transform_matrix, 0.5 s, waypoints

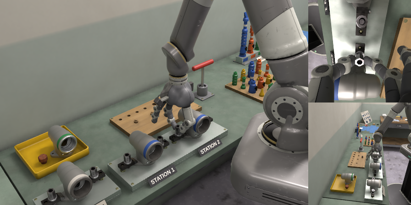R 419 -131 906, 1 0 -100, 92 -40 1, 13, tips 0 -19 175, 30 94 177, 0 17 177, -30 95 177. Camera 28 748 1567, 42 -76 -50, -89 -46 -5
matrix: 0.398 0.917 0.012 0.419 0.917 -0.399 -0.002 -0.131 0.003 0.011 -1.000 0.906; gripper: 0.013; thumb: 0.000 -0.019 0.175; index: 0.030 0.094 0.177; middle: 0.000 0.017 0.177; ring: -0.030 0.095 0.177

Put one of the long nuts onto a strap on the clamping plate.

matrix: 0.399 0.917 0.014 0.420 0.917 -0.399 -0.003 -0.131 0.003 0.014 -1.000 0.907; gripper: 0.020; thumb: 0.000 -0.024 0.175; middle: 0.000 0.021 0.178; ring: -0.030 0.094 0.177
